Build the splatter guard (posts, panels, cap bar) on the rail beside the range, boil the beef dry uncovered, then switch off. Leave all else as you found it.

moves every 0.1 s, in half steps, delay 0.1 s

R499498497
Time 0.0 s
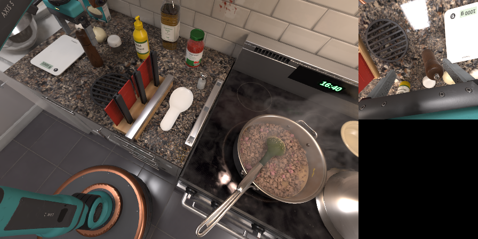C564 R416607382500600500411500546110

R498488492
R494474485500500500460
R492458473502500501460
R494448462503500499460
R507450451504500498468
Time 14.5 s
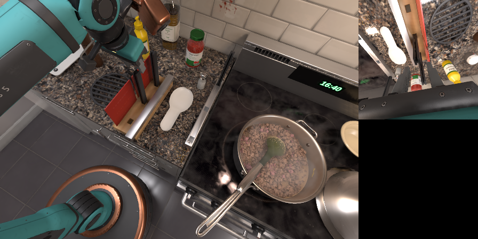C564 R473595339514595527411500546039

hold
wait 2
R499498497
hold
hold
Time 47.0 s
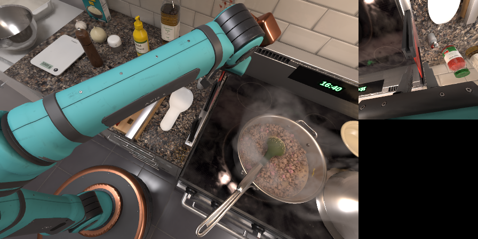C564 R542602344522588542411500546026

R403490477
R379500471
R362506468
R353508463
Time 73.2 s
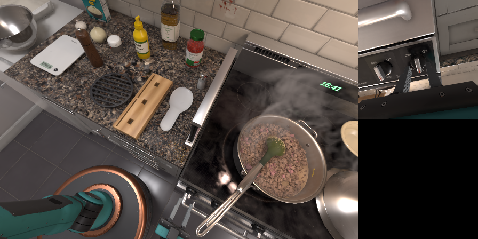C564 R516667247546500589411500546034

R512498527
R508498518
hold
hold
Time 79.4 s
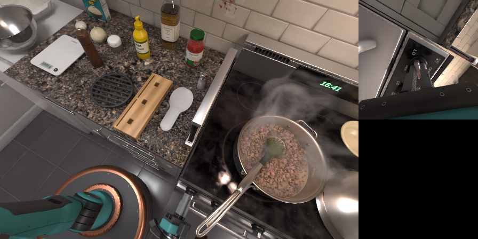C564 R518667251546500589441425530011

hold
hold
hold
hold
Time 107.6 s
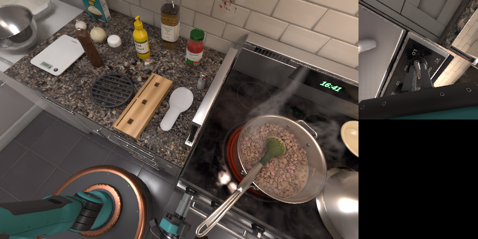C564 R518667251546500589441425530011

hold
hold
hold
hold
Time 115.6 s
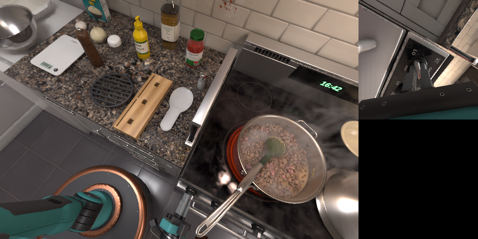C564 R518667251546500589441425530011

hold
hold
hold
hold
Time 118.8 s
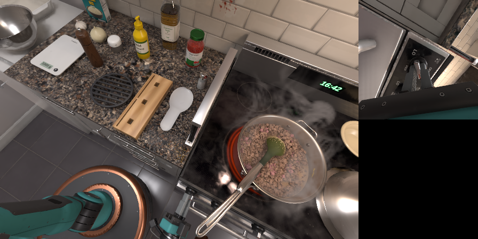C564 R518667251546500589441425530011

hold
hold
hold
hold
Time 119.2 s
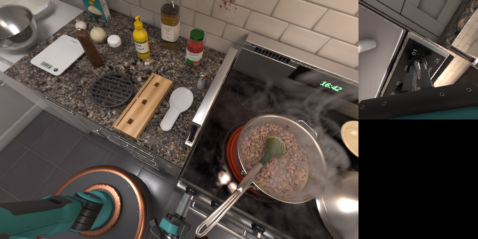C564 R518667251546500589441425530011

hold
hold
hold
hold
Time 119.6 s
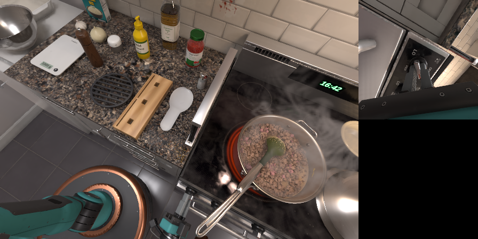C564 R518667251546500589441425530011

hold
hold
hold
hold
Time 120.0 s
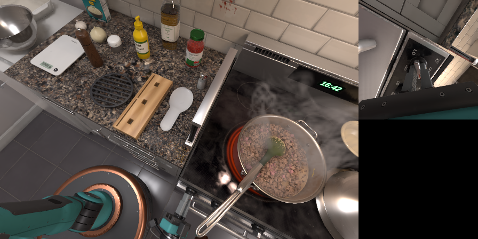C564 R518667251546500589441425530011

hold
hold
hold
hold
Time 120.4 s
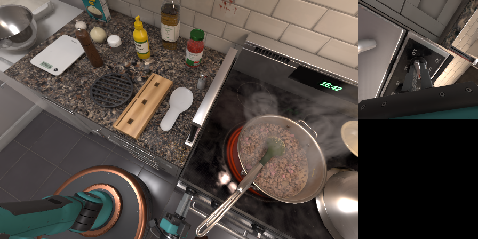C564 R518667251546500589441425530011

hold
hold
hold
hold
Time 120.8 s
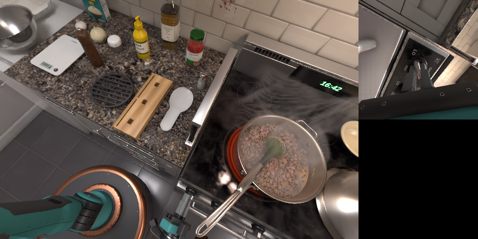C564 R518667251546500589441425530011

hold
hold
hold
hold
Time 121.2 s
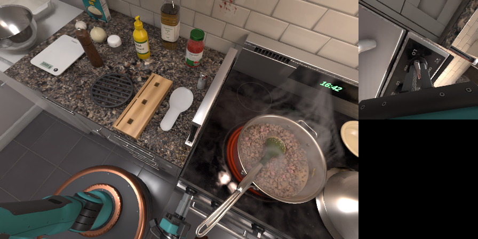C564 R518667251546500589441425530011

hold
hold
hold
hold
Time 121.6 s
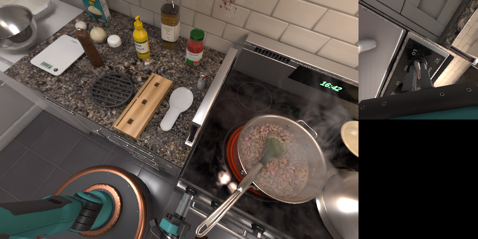C564 R518667251546500589441425530011

hold
hold
hold
hold
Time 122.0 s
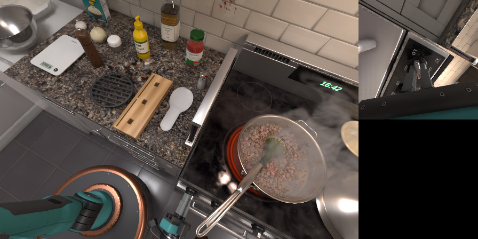C564 R518667251546500589441425530011

hold
hold
hold
hold
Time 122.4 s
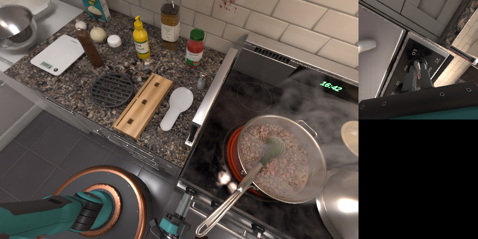C564 R518667251546500589441425530011

hold
hold
hold
hold
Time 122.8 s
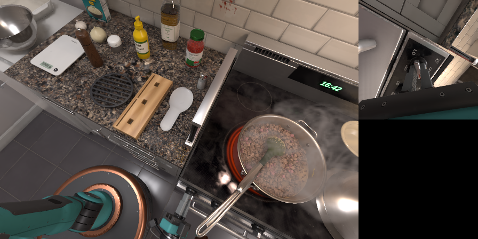C564 R518667251546500589441425530011

hold
hold
hold
hold
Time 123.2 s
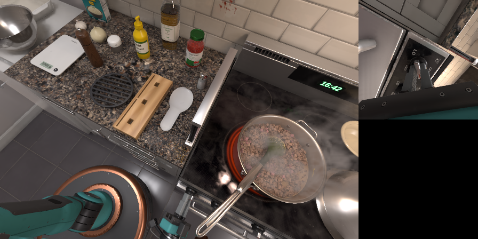C564 R518667251546500589441425530011

hold
hold
hold
hold
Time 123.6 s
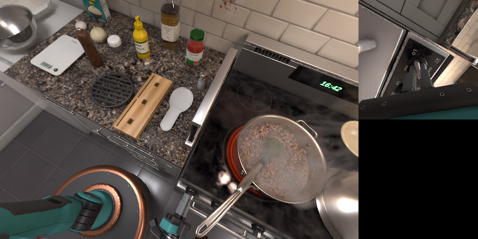C564 R518667251546500589441425530011

hold
hold
hold
hold
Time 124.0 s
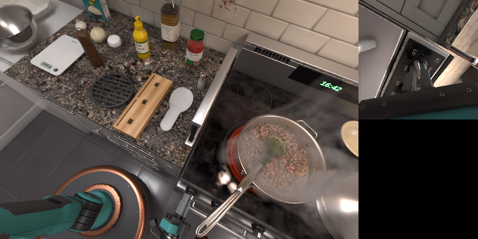C564 R518667251546500589441425530011

hold
hold
hold
hold
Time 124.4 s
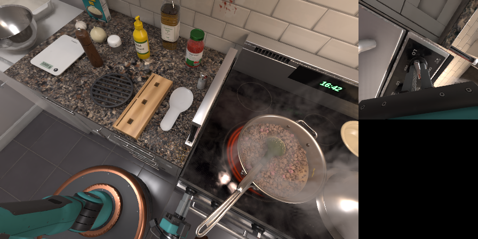C564 R518667251546500589441425530011

hold
hold
hold
hold
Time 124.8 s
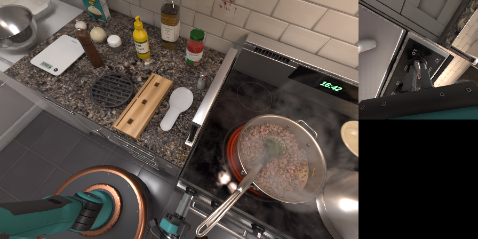C564 R518667251546500589441425530011

hold
hold
hold
hold
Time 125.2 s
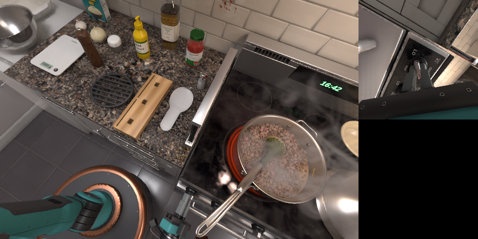C564 R518667251546500589441425530011

hold
hold
hold
hold
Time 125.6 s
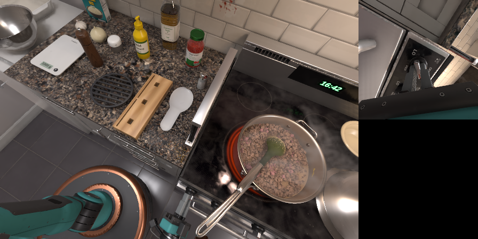C564 R518667251546500589441425530011

hold
hold
hold
hold
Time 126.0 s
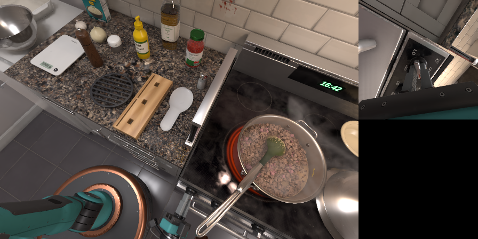C564 R518667251546500589441425530011

hold
hold
hold
hold
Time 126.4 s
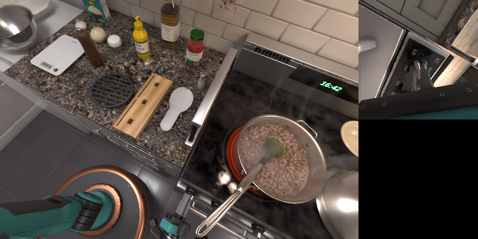C564 R518667251546500589441425530011

hold
hold
hold
hold
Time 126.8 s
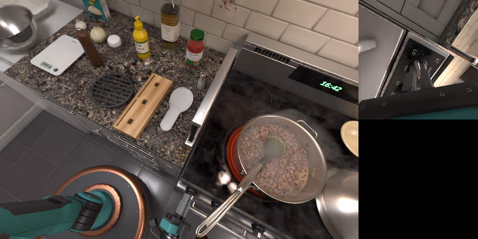C564 R518667251546500589441425530011

hold
hold
hold
hold
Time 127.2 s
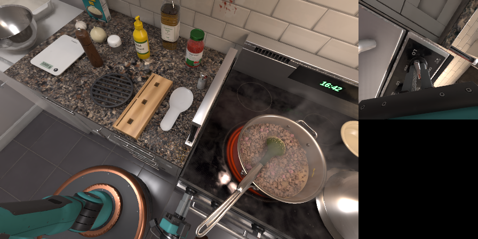C564 R518667251546500589441425530011

hold
hold
hold
hold
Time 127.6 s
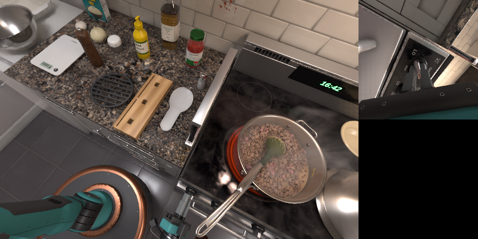C564 R518667251546500589441425530011

hold
hold
hold
hold
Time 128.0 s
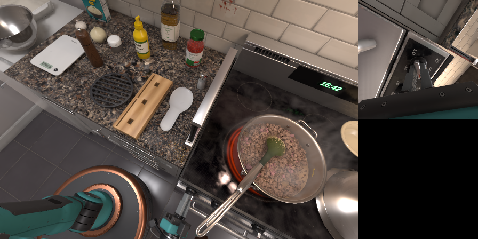C564 R518667251546500589441425530011

hold
hold
hold
hold
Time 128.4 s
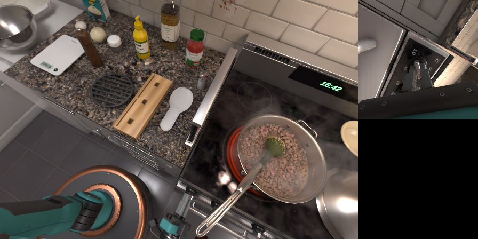C564 R518667251546500589441425530011

hold
hold
hold
hold
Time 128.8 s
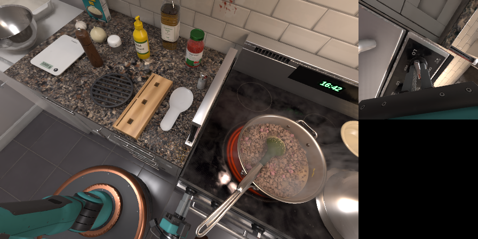C564 R518667251546500589441425530011

hold
hold
hold
hold
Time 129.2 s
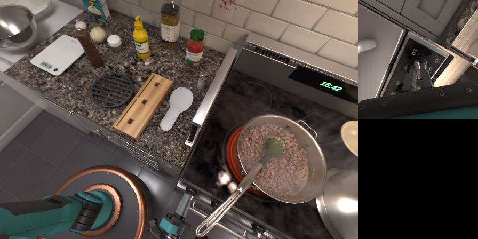C564 R518667251546500589441425530011

hold
hold
hold
hold
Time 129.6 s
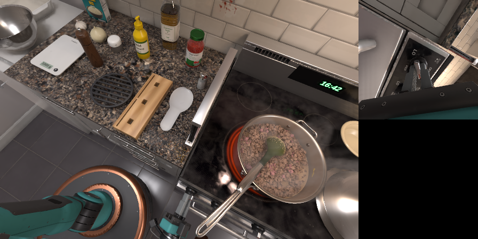C564 R518667251546500589441425530011

hold
hold
hold
hold
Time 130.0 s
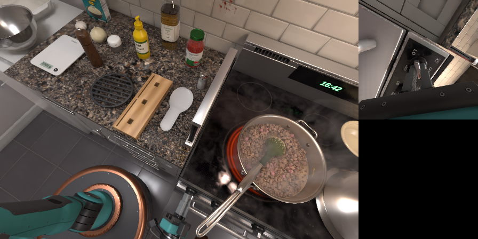C564 R518667251546500589441425530011

hold
hold
hold
hold
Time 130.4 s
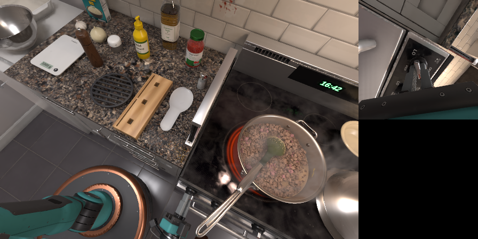C564 R518667251546500589441425530011

hold
hold
hold
hold
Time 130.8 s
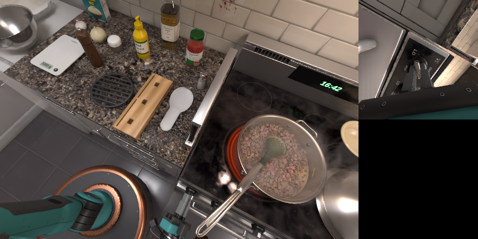C564 R518667251546500589441425530011

hold
hold
hold
hold
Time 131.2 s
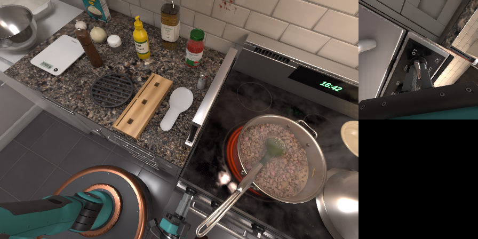C564 R518667251546500589441425530011

hold
hold
hold
hold
